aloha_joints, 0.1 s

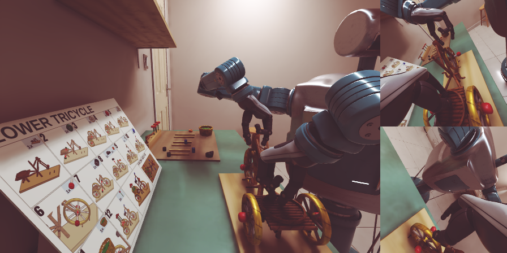R joints 131 63 -96 119 136 -82 -91, 412 -203 939, 26 14 -96, -78 62 -12, 18, tips 15 24 125, 15 71 125, 6 43 73. L joints 107 -1 -74 50 110 -81 -56, 580 -81 893, 0 0 -100, 29 96 0, 0, tips 15 -38 124, 16 -57 125, 6 -44 74. Torso joints 137. Base. Camera 923 10 1121, -69 -67 -25, -69 72 -1
[1.864, -0.019, -1.295, 0.881, 1.918, -1.407, -0.975, 0.00, 0.015, -0.038, 0.124, 0.016, -0.057, 0.125, 0.006, -0.044, 0.074, 2.290, 1.104, -1.678, 2.074, 2.377, -1.429, -1.596, 0.19, 0.015, 0.024, 0.125, 0.015, 0.071, 0.125, 0.006, 0.043, 0.073, 0.137, 0.000, 0.000, 0.000]

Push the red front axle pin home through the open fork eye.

[1.864, -0.019, -1.295, 0.880, 1.918, -1.407, -0.975, 0.00, 0.014, -0.038, 0.124, 0.015, -0.058, 0.125, 0.006, -0.044, 0.074, 2.246, 1.202, -1.663, 2.073, 2.398, -1.358, -1.640, 0.19, 0.015, 0.024, 0.125, 0.015, 0.070, 0.125, 0.006, 0.043, 0.074, 0.137, 0.000, 0.000, 0.000]
